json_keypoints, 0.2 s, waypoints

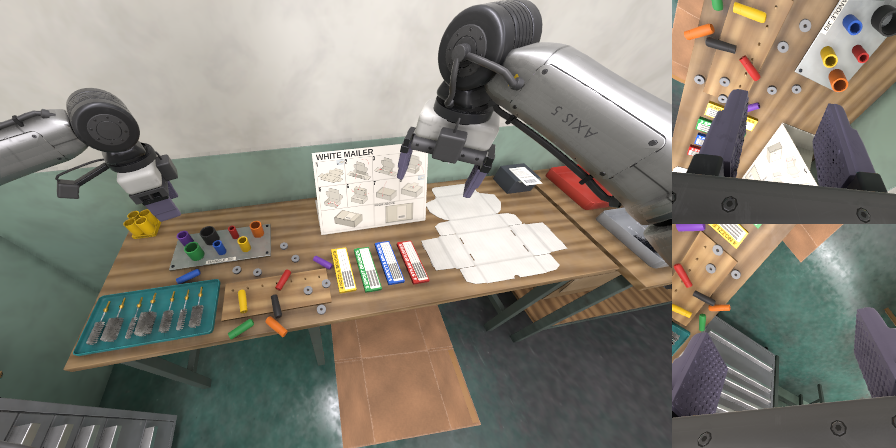R 582 19 491, 0 0 -100, 0 -100 0, 94. L 404 491 390, 0 0 -100, 61 80 0, 50. Camera 230 33 740, 59 27 -76, 42 -91 0
{"right": {"points": [582.0, 18.8, 611.2, 582.0, 75.9, 491.3, 582.0, -38.1, 491.1]}, "left": {"points": [403.4, 491.8, 510.5, 424.9, 519.1, 390.5, 382.7, 463.7, 390.5]}}

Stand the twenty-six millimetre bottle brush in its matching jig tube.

{"right": {"points": [581.9, 19.0, 611.2, 582.0, 76.1, 491.2, 581.9, -37.9, 491.1]}, "left": {"points": [388.1, 515.4, 461.5, 408.0, 529.5, 341.5, 368.0, 502.3, 341.4]}}
